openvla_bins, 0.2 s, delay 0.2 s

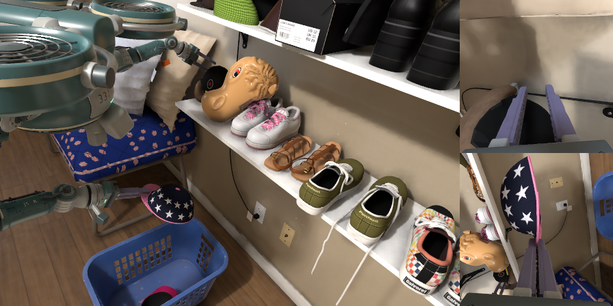R -266 122 917, 71 2 70, -55 65 53, 1. L -88 -407 1376, 72 26 64, 53 -81 -27, 30. Camera 1421, 12 -83 -55

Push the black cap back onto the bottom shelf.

128 128 128 128 128 128 0 128 128 128 128 127 127 97
